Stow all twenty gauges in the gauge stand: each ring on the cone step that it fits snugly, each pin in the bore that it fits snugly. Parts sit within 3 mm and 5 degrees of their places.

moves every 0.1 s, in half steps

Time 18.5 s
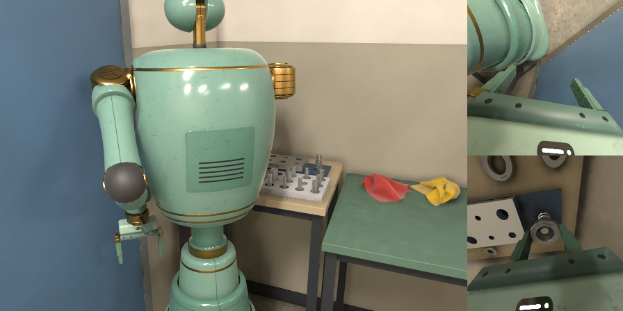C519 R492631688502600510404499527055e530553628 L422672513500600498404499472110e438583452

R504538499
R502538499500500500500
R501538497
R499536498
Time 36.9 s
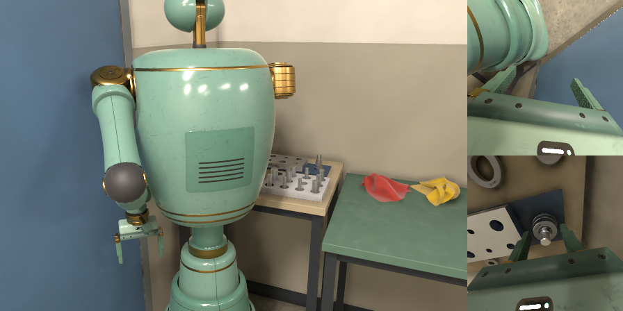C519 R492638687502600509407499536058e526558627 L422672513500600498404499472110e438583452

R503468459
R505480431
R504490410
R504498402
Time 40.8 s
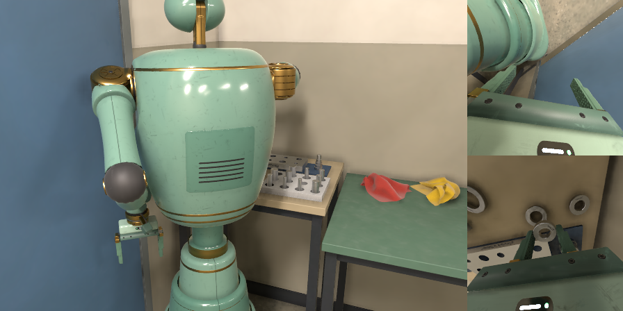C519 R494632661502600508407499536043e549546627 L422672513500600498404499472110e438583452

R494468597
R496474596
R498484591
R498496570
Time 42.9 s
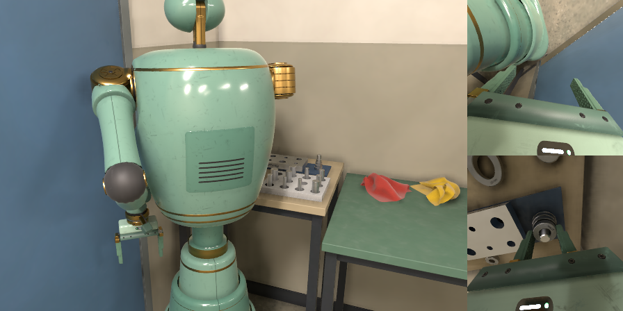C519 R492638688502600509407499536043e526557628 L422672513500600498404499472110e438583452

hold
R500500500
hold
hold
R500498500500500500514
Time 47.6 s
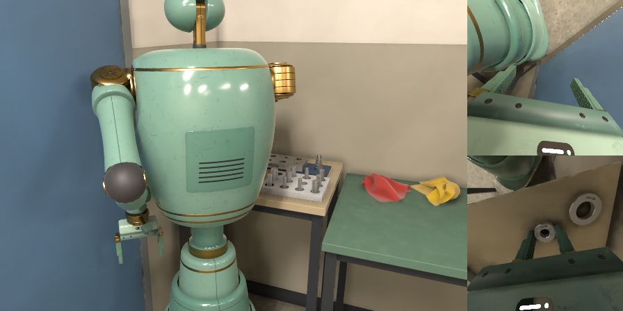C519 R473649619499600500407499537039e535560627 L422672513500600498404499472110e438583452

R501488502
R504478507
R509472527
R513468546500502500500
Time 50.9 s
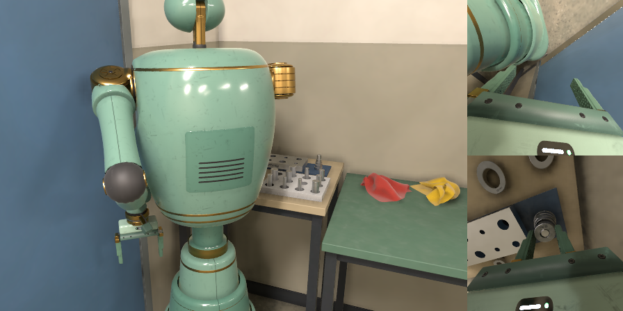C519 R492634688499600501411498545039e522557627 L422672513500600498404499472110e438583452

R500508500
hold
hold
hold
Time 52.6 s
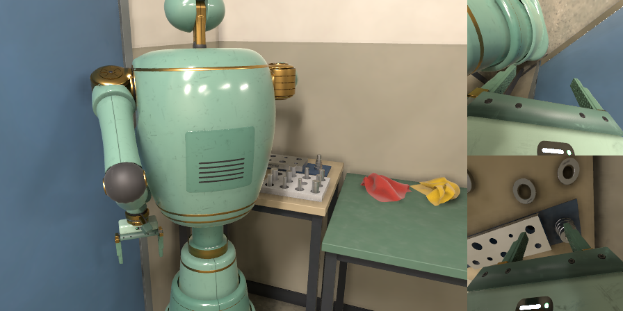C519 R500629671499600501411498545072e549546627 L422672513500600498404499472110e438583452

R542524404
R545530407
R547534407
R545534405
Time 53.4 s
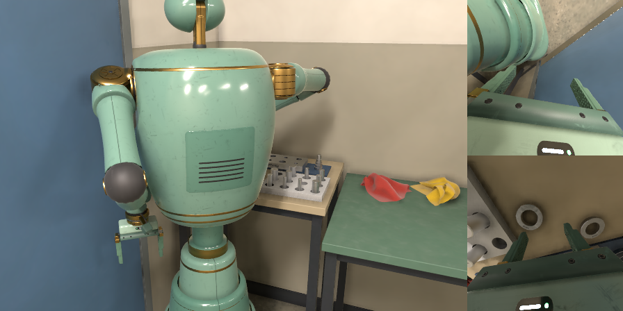C519 R518641632499600501411498545072e576549615 L422672513500600498404499472110e438583452

R518512458
R509506476
hold
hold
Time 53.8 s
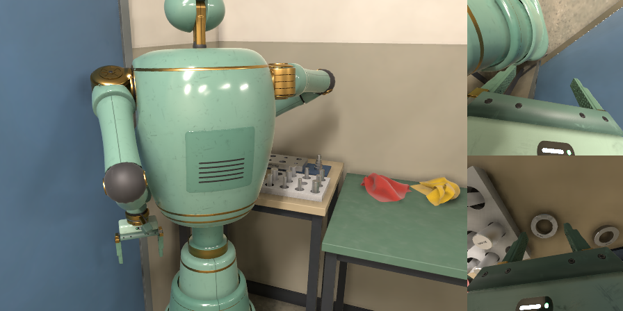C519 R520643626498600500411498545072e579550613 L422672513500600498404499472110e438583452

R500500500
hold
R500508500
R500520500
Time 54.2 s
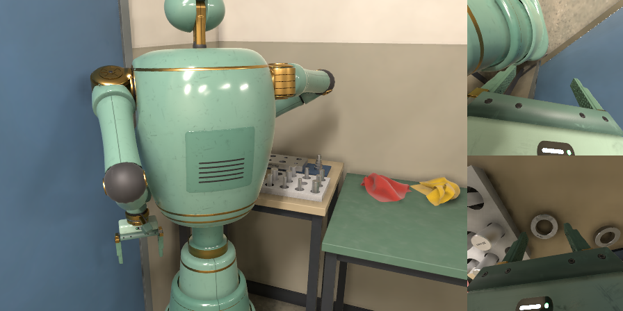C519 R520644626499600500411499545072e579550613 L422672513500600498404499472110e438583452

R499526498
R499524496
R499518498
R501512497
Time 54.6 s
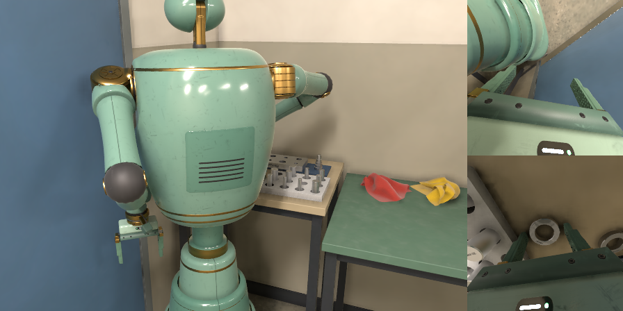C519 R520649625499600500411499545072e578553614 L422672513500600498404499472110e438583452

R502506499
hold
hold
R500500500500500500460
R500500500500500500460
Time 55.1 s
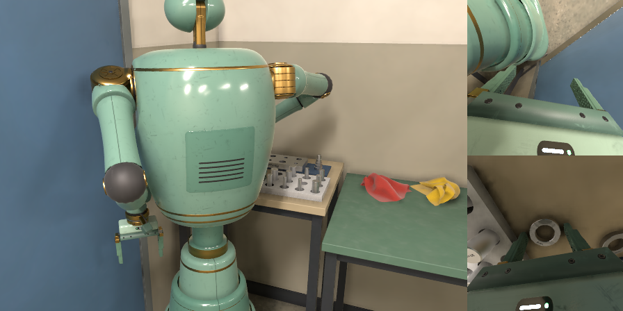C519 R520650625499600500411499545068e577554614 L422672513500600498404499472110e438583452

R499500498500500500460
R499500498500500500490
R499500498500500500490
R500500500500500500490
R500498500
R500486500
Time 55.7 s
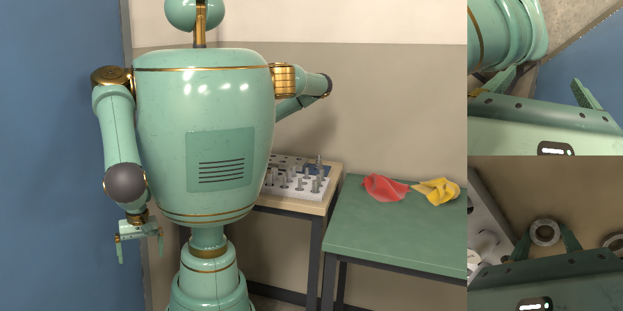C519 R520650625499600500411499545056e577554614 L422672513500600498404499472110e438583452

R500470500
R514456504
R535450510
R559452521
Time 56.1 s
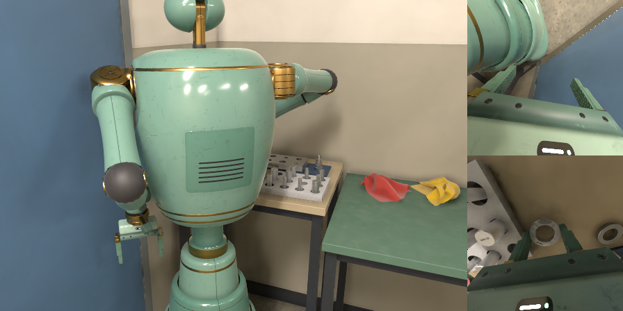C519 R524641626499600500411499545056e583549610 L422672513500600498404499472110e438583452

R579456529
R592460531
R596462530
R596468530
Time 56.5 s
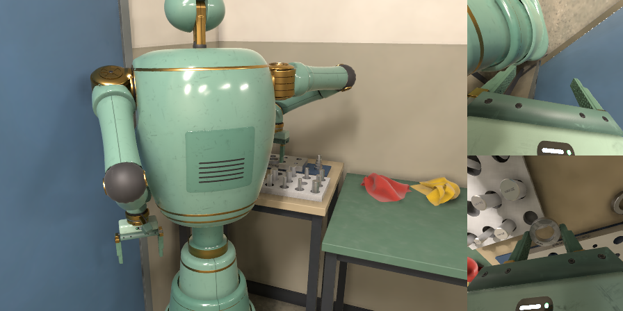C519 R543633633498600500411498545056e595544597 L422672513500600498404499472110e438583452

R594474530
R596480530
R598484529
R597488532
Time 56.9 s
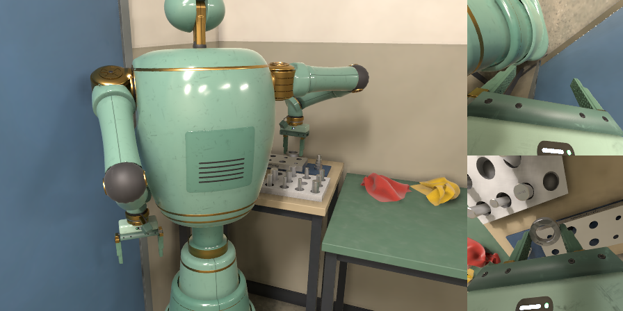C519 R564628639498600500411498545056e602544586 L422672513500600498404499472110e438583452

R597492534
R595496532
R591498527
R569500519
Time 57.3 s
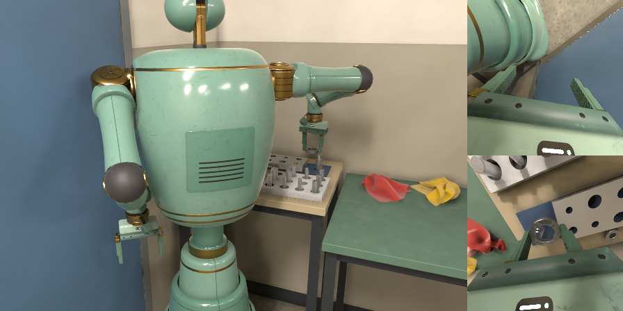C519 R584627646498600500411498545056e603544583 L422672513500600498404499472110e438583452

R544502513
R521506508
R507508502
hold
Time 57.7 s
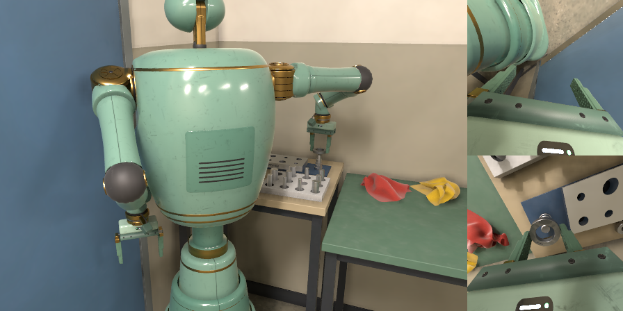C519 R591629648499600500411499545056e603544584 L422672513500600498404499472110e438583452

hold
hold
hold
R499510503
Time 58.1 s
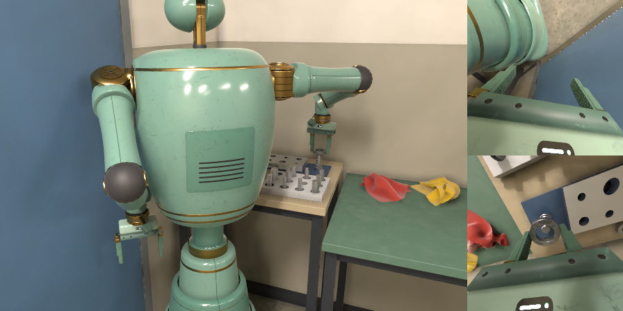C519 R591629648499600500411499545056e603544584 L422672513500600498404499472110e438583452

R499522503
R500532500
R499536498
R499538498
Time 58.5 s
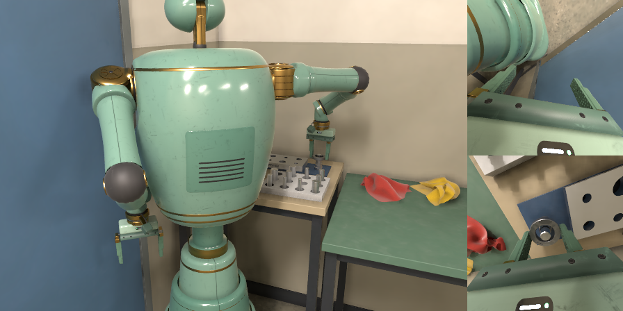C519 R591637648499600500411499545056e601545587 L422672513500600498404499472110e438583452

R498538501
R496536501
R498530501
R501524502
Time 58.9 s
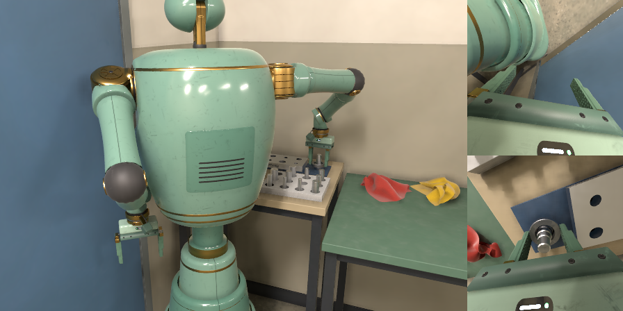C519 R590644648499600500411499546056e599547591 L422672513500600498404499472110e438583452

R501518502
R499512503
R499506503
R498502501
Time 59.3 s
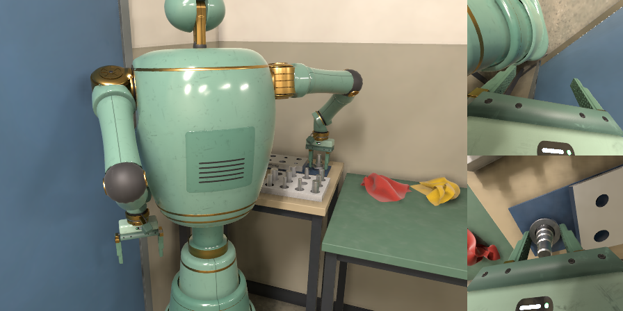C519 R591647648499600500411499546056e598548593 L422672513500600498404499472110e438583452

hold
hold
R497498503500500500514
R497498503500500500512
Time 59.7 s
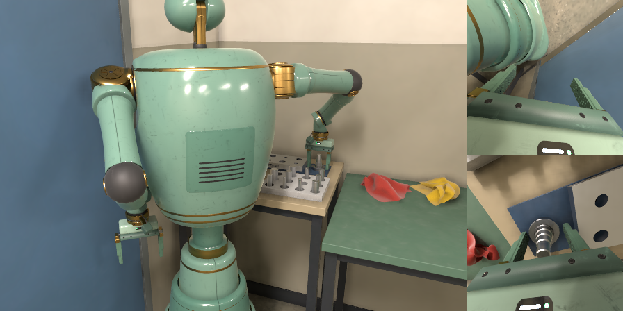C519 R590647648499600500411499546069e598548593 L422672513500600498404499472110e438583452

R498500501
hold
R501496497
R502484499
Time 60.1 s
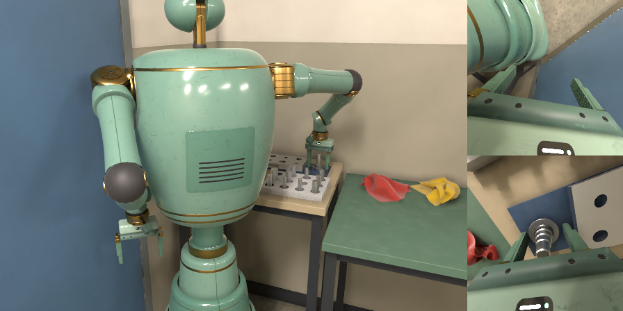C519 R590647648499600500411499546068e598548593 L422672513500600498404499472110e438583452

R500470500
R502452499
R501436502
R488432502
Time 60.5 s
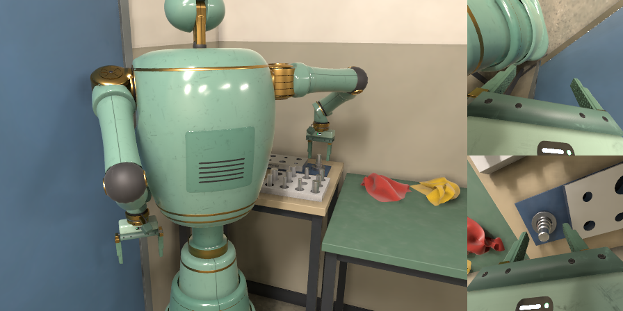C519 R590635649499600500411499546068e601546588 L422672513500600498404499472110e438583452

R471434501
R446442501
R425456501
R407472505
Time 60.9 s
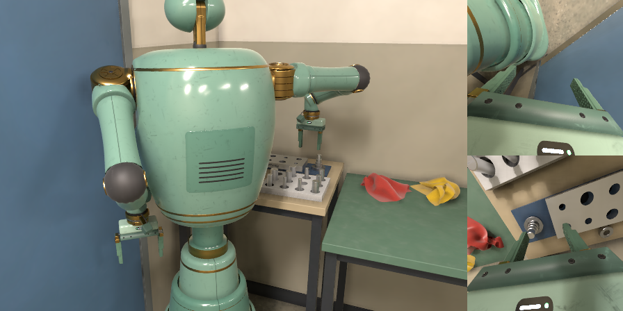C519 R577624649499600500411499546068e602544587 L422672513500600498404499472110e438583452

R397484508e478490543
R394498505
R394510503
R393522501
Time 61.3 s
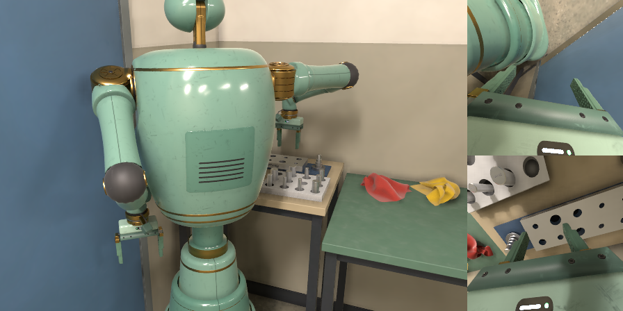C519 R554625650499600500411500546068e595543597 L422672513500600498404499472110e438583452

R394528505
R396534504
R394538503
R392540506
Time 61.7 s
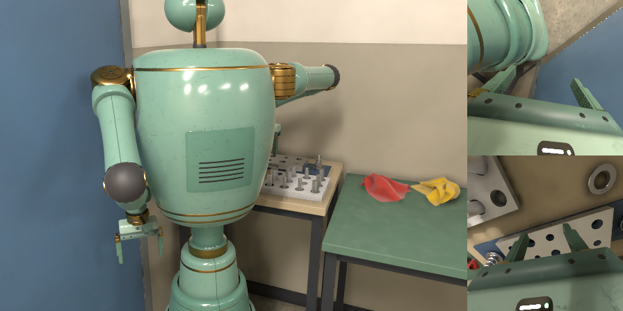C519 R531633651499600500411500546068e583546610 L422672513500600498404499472110e438583452

R394538509
R394534511e417524550
R394530511e414520545
R406530510
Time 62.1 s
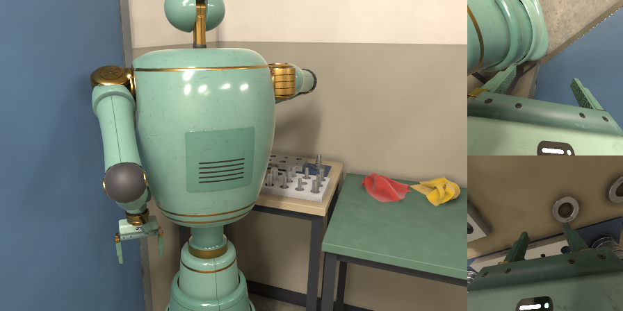C519 R508640653499600499411500546068e565551622 L422672513500600498404499472110e438583452

R422526511
R444516508
R465508503
R485502501
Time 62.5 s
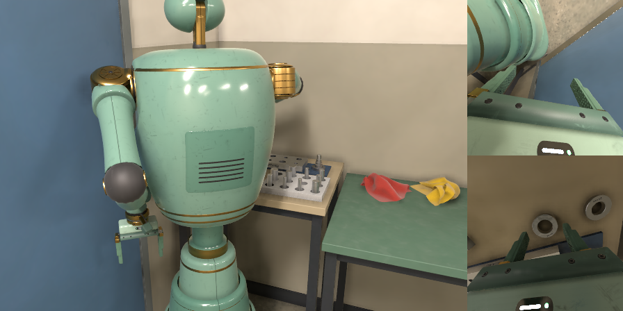C519 R497644654499600500411499546068e553555625 L422672513500600498404499472110e438583452

hold
hold
R500500500
R500502500
R499512498
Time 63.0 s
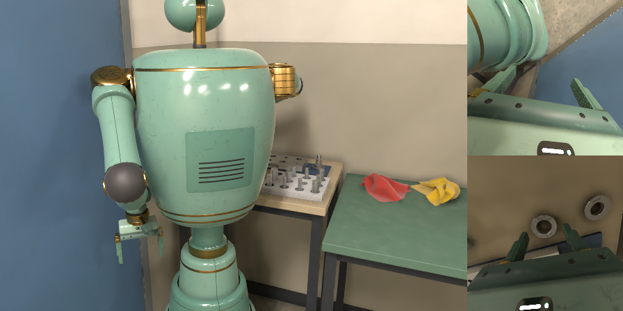C519 R497644655499600500411499546068e553555625 L422672513500600498404499472110e438583451

R499520496
R499522496
R499520496
R501514496
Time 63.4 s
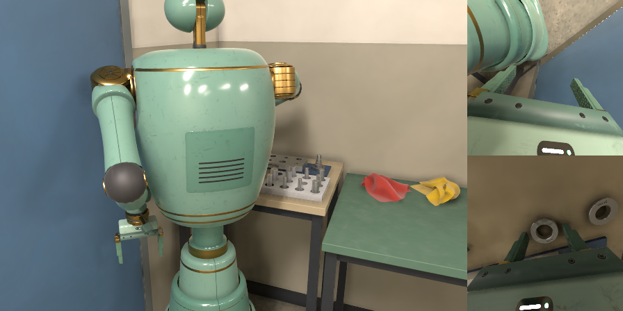C519 R497648654499600500411499546068e551558625 L422672513500600498404499472110e438583451

R499506498
R500502500
hold
hold
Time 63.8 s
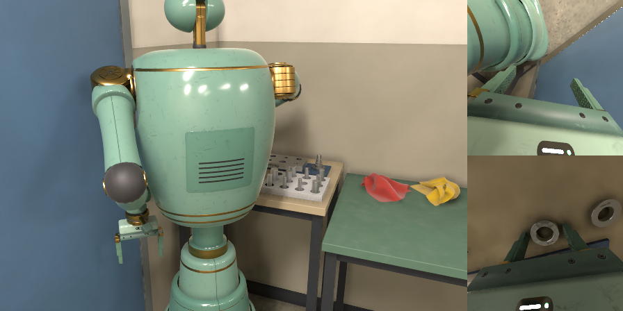C519 R497649654499600500411499546068e551558625 L422672513500600498404499472110e438583451

R500500500500500500460
R500500500500500500460
R499500498500500500460
R499500498500500500490
R500500500500500500490
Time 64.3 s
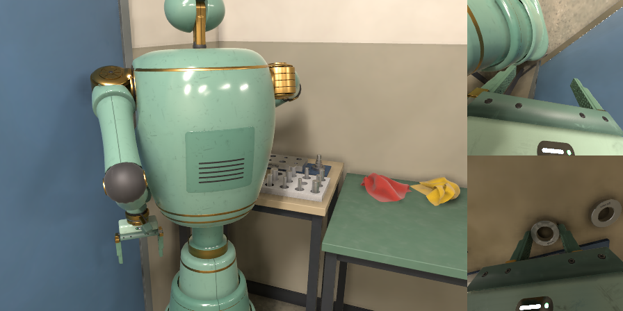C519 R497650654499600500411499546052e551558625 L422672513500600498404499472110e438583451

R500500500500500500490
R502496499
R501492497
R506484498
R516474499
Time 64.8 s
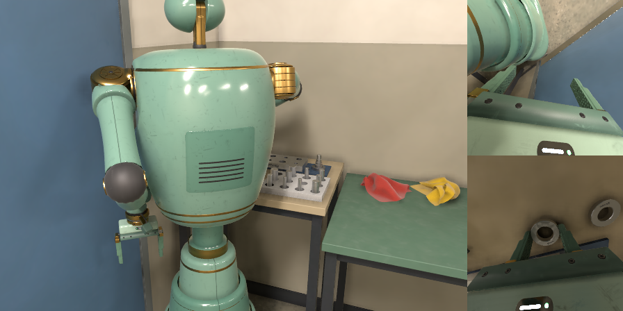C519 R498648653499600500411499545052e552557625 L422672513500600498404499472110e438583451

R537466498500502500500
R560462497
R580460495500502500500
R596462490500504500500
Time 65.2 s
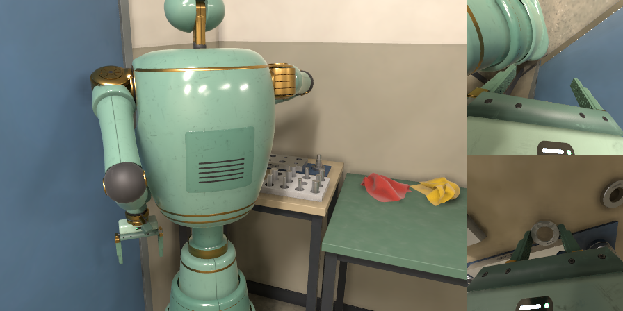C519 R510640653499600501412499547052e564551622 L422672513500600498404499472110e438583451

R604464491
R606466497497504499500
R607468499497504499500
R604472498
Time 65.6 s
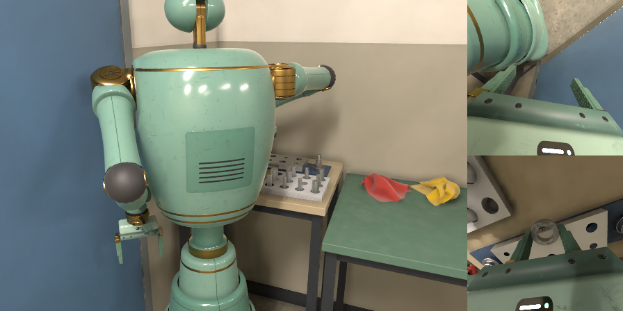C519 R532633652499600500413499549052e582546611 L422672513500600498404499472110e438583451

R605474493500504500500
R606478491
R608482488499504498500
R607484486499504498500
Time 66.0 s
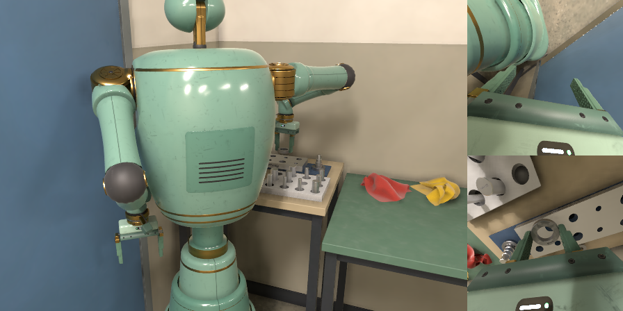C519 R556628650498600500414498551052e594544598 L422672513500600498404499472110e438583451

R608486488
R608486490499504498500
R603490492
R591494496500502500500
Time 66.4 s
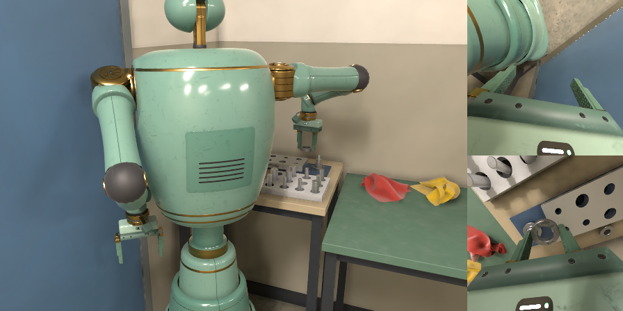C519 R579626648499600500415499553052e602544586 L422672513500600498404499472110e438583451

R571500498500502500500
R548504499
R526508502
R509512503
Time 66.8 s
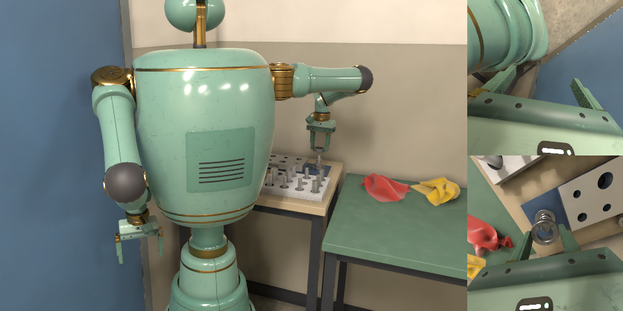C519 R590627647498600500416499554052e603544583 L422672513500600498404499472110e438583451

R501510502
R498504501
hold
hold
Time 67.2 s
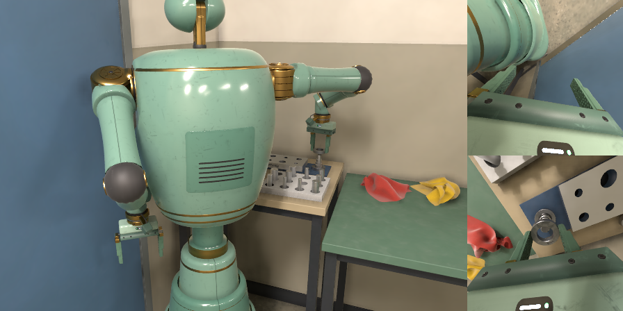C519 R590628648499600500416499554052e603544584 L422672513500600498404499472110e438583451

R500514500
R498528501
R498538501
R499542498
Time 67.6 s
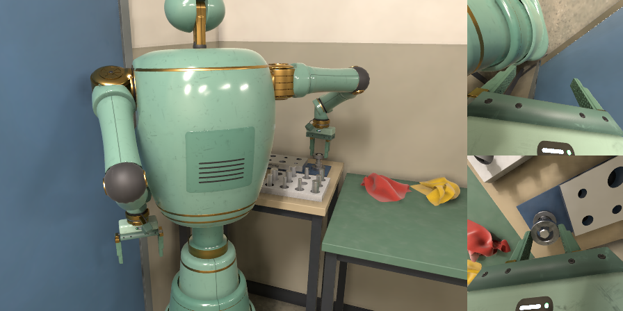C519 R590635648499600500416499554052e601545587 L422672513500600498404499472110e438583451

R499540498
R497534499
R497528499
R498522501e493500511
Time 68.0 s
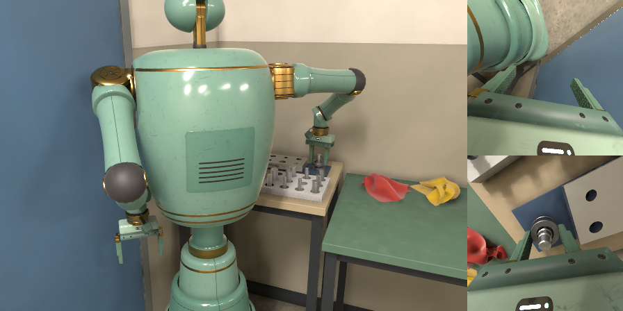C519 R590643648499600500416499554052e600547590 L422672513500600498404499472110e438583451

R500516500e492498515
R498510501e496498506
hold
hold
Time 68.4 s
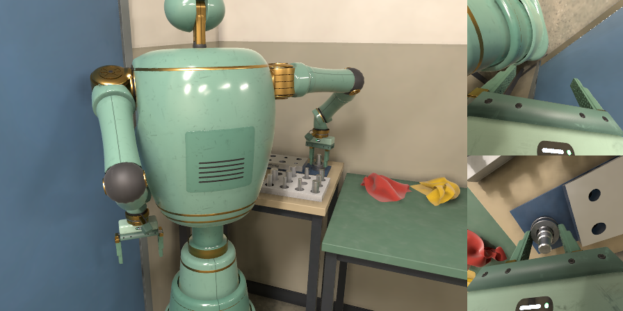C519 R590644648499600500416499554052e599547592 L422672513500600498404499472110e438583452

R500500500
hold
hold
hold
R500498500
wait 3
R500498500500500500514
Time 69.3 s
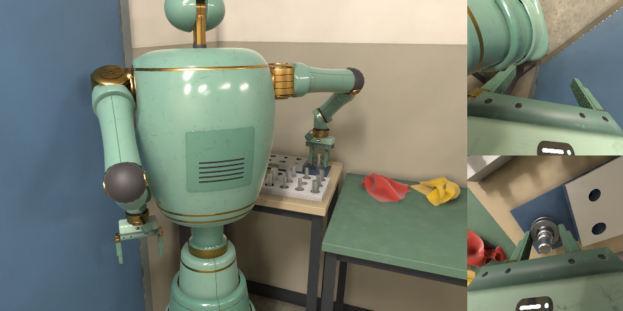C519 R590644648499600500416499554054e599547591 L422672513500600498404499472110e438583452

R500500500500500500512
hold
R499490498
R499472498
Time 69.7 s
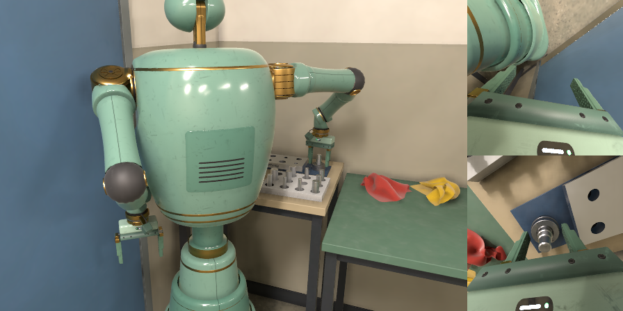C519 R590643648498600500416499554064e599547591 L422672513500600498404499472110e438583452

R497450497
R497432497
R477426495
R446428490
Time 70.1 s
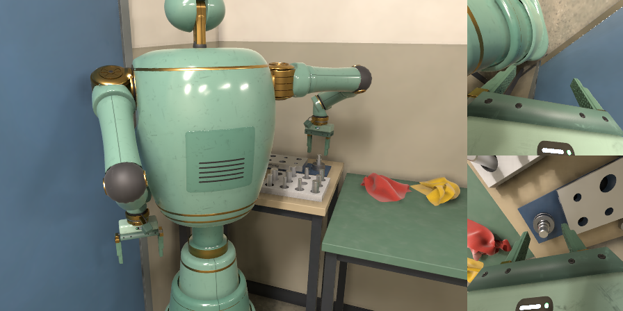C519 R587628647498600500416498554064e602544585 L422672513500600498404499472110e438583452

R419440482500498500500
R402454477500496500500
R397468475498494501500
R397480475498494501500
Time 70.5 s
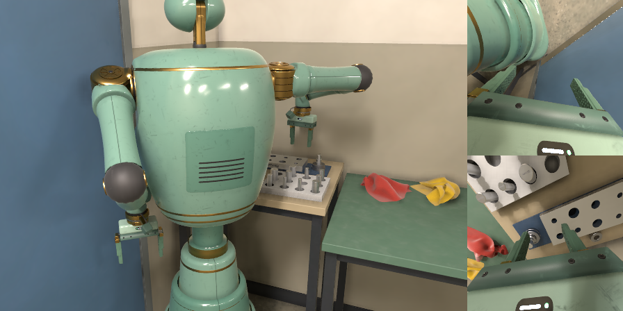C519 R566619642499600500414499551064e603543584 L422672513500600498404499472110e438583452

R398488477
R397494481500496500500
R395504482498496501500e468492557
R394516484498496501500e457492567
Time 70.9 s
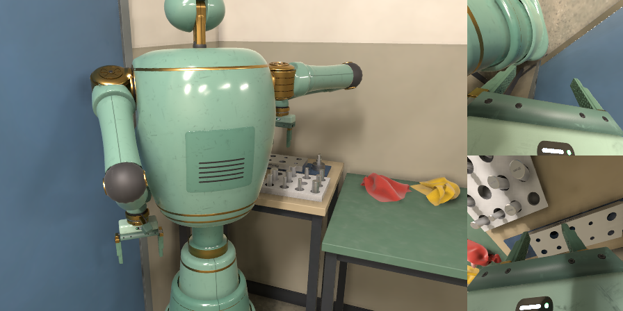C519 R544619638499600500413499549064e597542594 L422672513500600498404499472110e438583452

R393522482501496502500
R392526478501494502500
R391526477
R391528477499496503500
